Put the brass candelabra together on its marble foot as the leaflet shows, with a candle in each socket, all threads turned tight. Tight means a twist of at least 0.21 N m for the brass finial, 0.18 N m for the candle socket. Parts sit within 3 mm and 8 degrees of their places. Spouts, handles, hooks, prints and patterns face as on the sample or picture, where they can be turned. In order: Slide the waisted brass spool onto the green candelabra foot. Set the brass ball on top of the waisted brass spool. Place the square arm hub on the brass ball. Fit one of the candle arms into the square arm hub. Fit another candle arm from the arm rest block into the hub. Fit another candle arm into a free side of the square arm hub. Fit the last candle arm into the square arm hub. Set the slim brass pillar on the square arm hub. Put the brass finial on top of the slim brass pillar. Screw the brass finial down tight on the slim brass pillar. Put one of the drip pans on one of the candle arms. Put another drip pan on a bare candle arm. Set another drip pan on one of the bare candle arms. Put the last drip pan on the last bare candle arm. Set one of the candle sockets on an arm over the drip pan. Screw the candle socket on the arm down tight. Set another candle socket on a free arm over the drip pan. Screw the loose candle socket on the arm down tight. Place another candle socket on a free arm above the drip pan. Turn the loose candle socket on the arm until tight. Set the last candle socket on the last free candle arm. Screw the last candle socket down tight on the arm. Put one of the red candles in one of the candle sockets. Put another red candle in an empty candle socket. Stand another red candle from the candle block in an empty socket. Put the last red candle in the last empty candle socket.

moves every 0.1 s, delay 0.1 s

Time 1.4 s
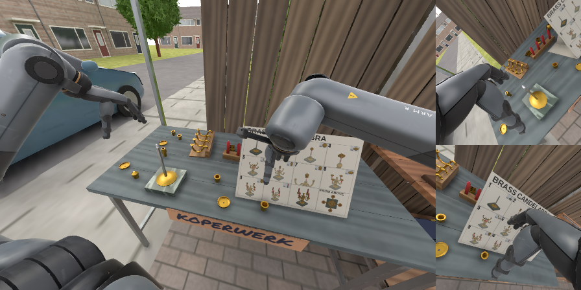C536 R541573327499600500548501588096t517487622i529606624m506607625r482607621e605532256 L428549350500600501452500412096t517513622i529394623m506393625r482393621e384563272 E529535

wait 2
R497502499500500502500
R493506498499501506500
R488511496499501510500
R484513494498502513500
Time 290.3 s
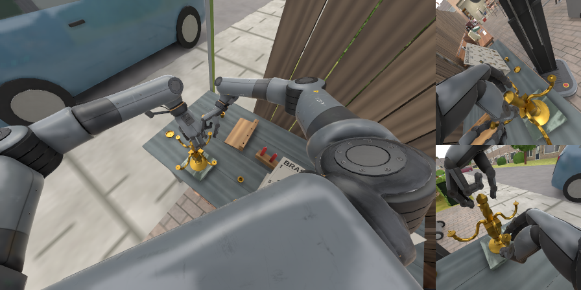C559 R491641350503570429400500496026t516526624i525568625m506568625r487540565e561565329 L475621329501600501426500567047t517485623i526422625m506421624r487460566e408555280 E477559

R499500520 L503475495500498500500m500493500e494484500
R499500518 L509474490500494500500e491485497
R500499510 L520481478499491500500e489490494
L530491467499489500500
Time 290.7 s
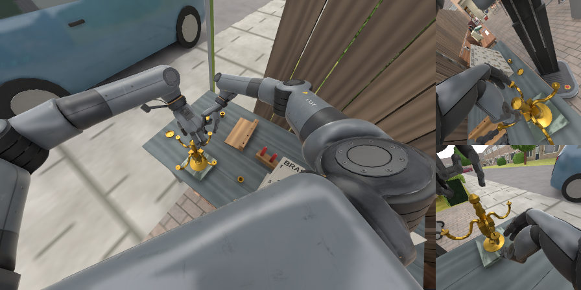C559 R491641358503570429400499496026t516526624i525568625m506568625r487540567e552567329 L477612327500600501424500564066t517494624i527412625m506412624r487460566e405550279 E477559

R501500500 L535499461500488500500
L536504461500488500500
L534510461500489500500
L534514462500490500500e502502501
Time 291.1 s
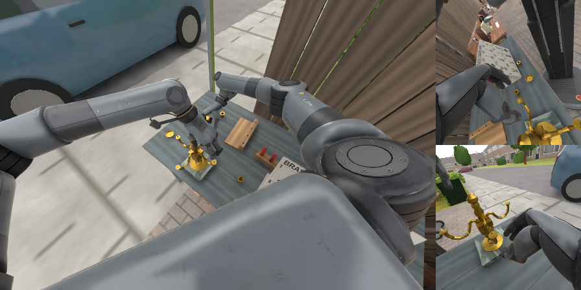C559 R491641359503570429400499495026t516526624i525568625m506568625r487540567e550567330 L490610312500600501414499550067t517495623i527412625m506412624r487460566e401549276 E477559

L533518463499490499500e505504503
L532522465499490499500
L530526466500490500500
L528530468500491500500
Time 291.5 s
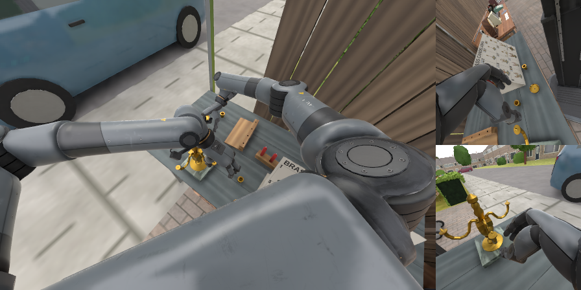C559 R491641359503570429400500495026t516526624i525568625m506568625r487540567e550567330 L505618297500600500407500537067t517495623i527412625m506412624r487460566e403551277 E477559

L526534471500492499500
L524538474501492499500
L520543477501493500500
L517546481500494500500
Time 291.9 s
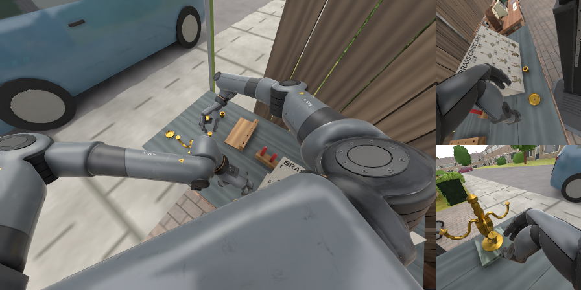C559 R491641359503570429400500496026t516526624i525568625m506568625r487540567e550567330 L516632284500600499403500525067t517495623i527412625m506412624r487460566e409561278 E477559

L513549486500494500500
L510549489501495499500
L506547493501496499500
L503541496501497500500
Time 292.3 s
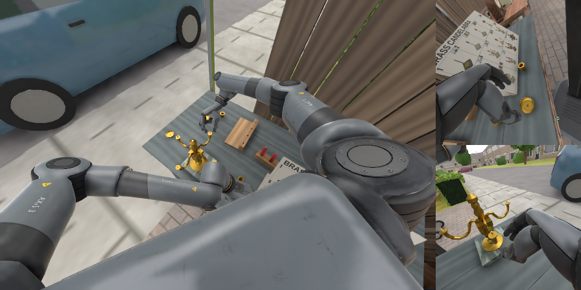C559 R491641359503570429400500496026t516526624i525568625m506568625r487540567e550567330 L522652277500600499401500516067t517495623i527412625m506412624r487460566e415578273 E477559

L502530498
L500519499
L500508500
L500502500
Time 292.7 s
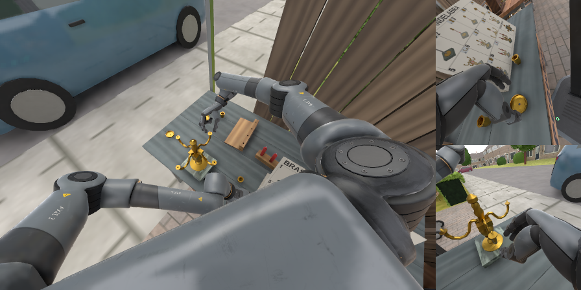C559 R491641359503570429400500496026t516526624i525568625m506568625r487540567e550567330 L523666276500600500401500514067t517495623i527412625m506412624r487460566e418586269 E477559

hold
L499500501500499500500
hold
L500500500
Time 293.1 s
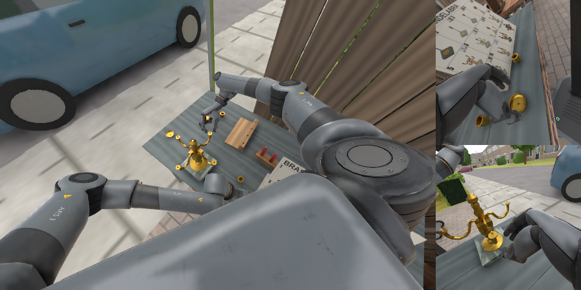C559 R491641359503570429400500496026t516526624i525568625m506568625r487540567e550567330 L523667276500600500401500513067t517495623i527412625m506412624r487460566e418586269 E477559

L500501500
L500507502
L500513504500499500500
L500518503
L500519502
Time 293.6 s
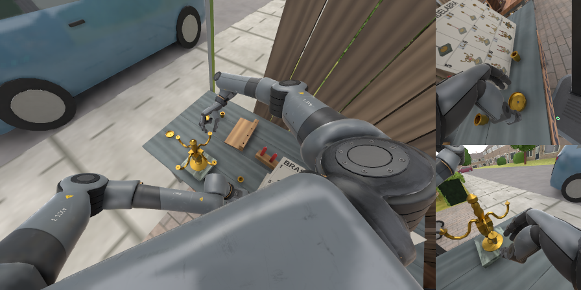C559 R491641359503570429400500496026t516526624i525568625m506568625r487540567e550567330 L523669277500600500401500512067t517495623i527412625m506412624r487460566e419587268 E477559

L500518500
L500515500
L500509500
hold
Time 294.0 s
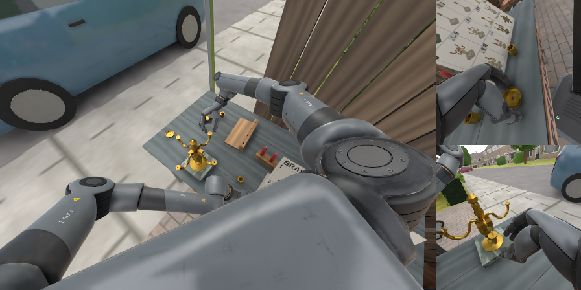C559 R491641359503570429400500496026t516526624i525568625m506568625r487540567e550567330 L523677277500600500401500512067t517495623i527412625m506412624r487460566e421590267 E477559

hold
Lt500496500i500501499m500503500
Lt500493500i500504499m500505500
Li500505500
Lt500495500i499506500m500505500
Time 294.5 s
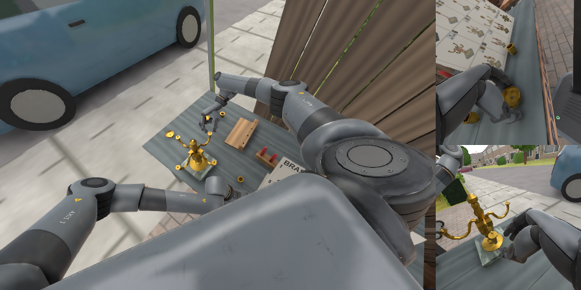C559 R491641359503570429400500496026t516526624i525568625m506568625r487540567e550567330 L523678277500600500401500512062t517492624i527413624m506414624r487460566e422590267 E477559

Lt500496500i499506500m500505500
Lt500496500i500505500
Lt500496500i500505500m500504500
Lt500496500i500505500m500505500
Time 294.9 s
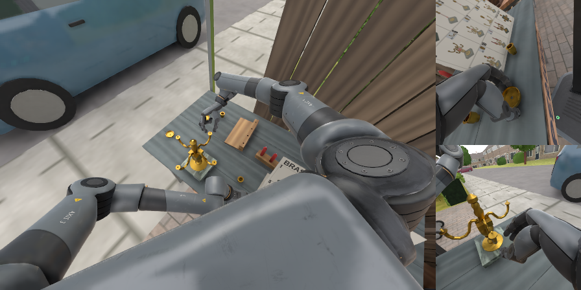C559 R491641359503570429400500496026t516526624i525568625m506568625r487540567e550567330 L523678277500600500401500512051t517487624i527420624m506419624r487460566e422590267 E477559

Lt500496500i500505500
Lt500501500i500499500m500504500
Lt500499500i500500501m500500501
Lt500495500i500502500m500501500r500500499
Lt500490499i500504499m500502499r500500497
Lt500488499i500505499m500504499
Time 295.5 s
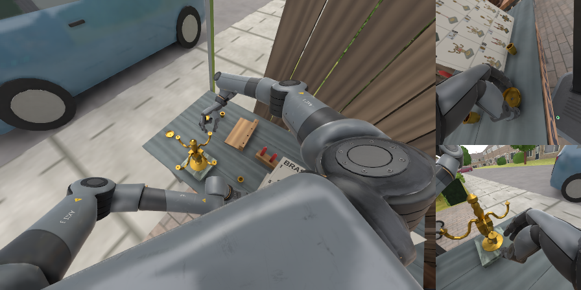C559 R491641359503570429400500496026t516526624i525568625m506568625r487540567e550567330 L523678277500600500401500512047t517486624i526423625m506423625r487460566e422590267 E477559

Lt501490499r500500497
Lt501489498i500506499m500505499r500500497
Lr500500497
Lt501489499m500506499r500500497
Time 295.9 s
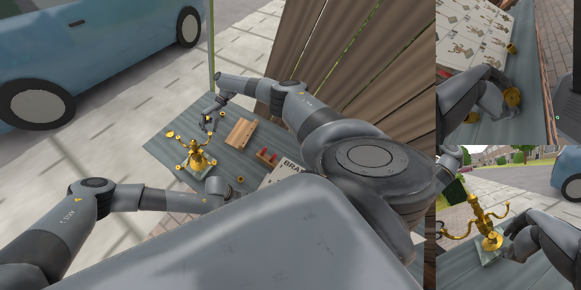C559 R491641359503570429400500496026t516526624i525568625m506568625r487540567e550567330 L523678277500600500401500512044t517484623i526424624m506423624r487460562e422590267 E477559

hold
L500499500m500505499r500499497
L499489501
L496477503
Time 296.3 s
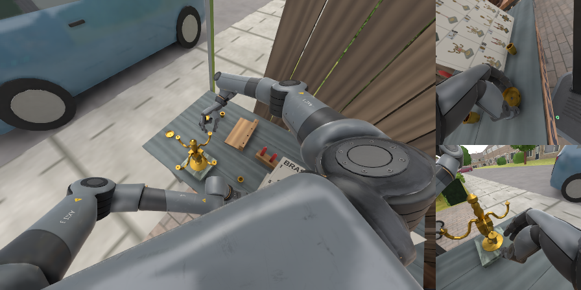C559 R491641359503570429400500496026t516526624i525568625m506568625r487540567e550567330 L523677277500600500401500512044t517484624i526424624m506424624r487459558e422590267 E477559

L491465507500501500500r500499499
L485457513500502500500
L482453517500503500500
L481453519500503500500
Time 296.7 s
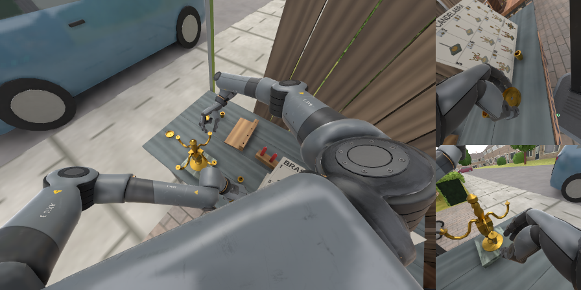C559 R491641359503570429400500496026t516526624i525568625m506568625r487540567e550567330 L519661281500600500401500514044t517484624i526424624m506424624r487458557e415582271 E477559

L480455521500503501500
L479457523499504501500
L478459526499505501500
L478461529500506501500
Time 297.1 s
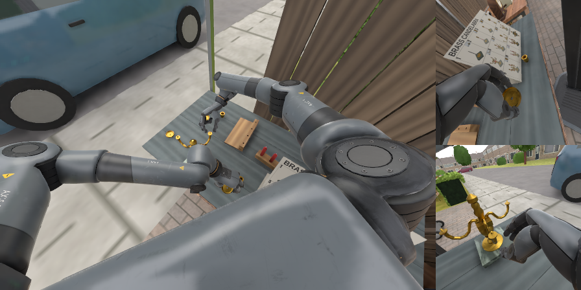C559 R491641359503570429400500496026t516526624i525568625m506568625r487540567e550567330 L510642291500600500402500519044t517484624i526424624m506424624r487458557e408563277 E477559

L478463532500507501500
L477465534500508501500
L477470537500510501500
L480477536500512501500
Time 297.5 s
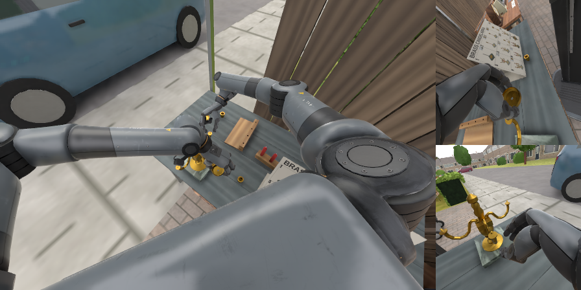C559 R491641359503570429400499496026t516526624i525568625m506568625r487540567e550567330 L500626304499600501405498530044t517484624i526424624m506424624r487458557e403550278 E477559

L492491525500512500500
L502503512500510501500
L504506504500505501500
hold
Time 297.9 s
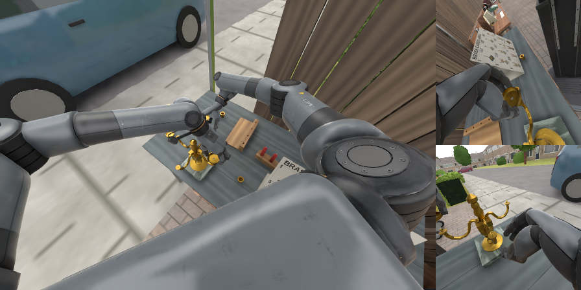C559 R491642359503570429400500496026t516526624i525568625m506568625r487540567e551567329 L497624313498600501411498545044t517484624i526424624m506424624r487458557e407550280 E477559

hold
hold
L500500500
hold
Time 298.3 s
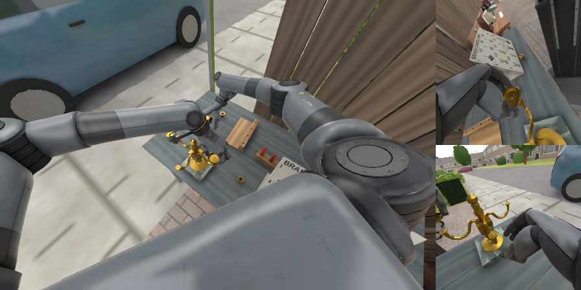C559 R491641359503570429400500496026t516526624i525568625m506568625r487540567e551567330 L497624314498600502411498545044t517484624i526424624m506424624r487458557e407551280 E477559

hold
L500500501
hold
L500500500
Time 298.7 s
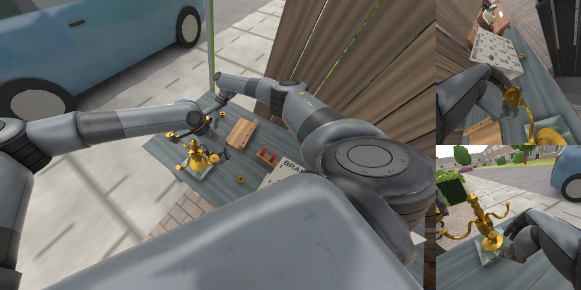C559 R491641359503570429400499496026t516526624i525568625m506568625r487540567e550567330 L497624314498600502411497545044t517484624i526424624m506424624r487458557e407551280 E477559

hold
hold
L500507498501500500500e501498501
L500514497502501501500e502502501
L500516498e502506500
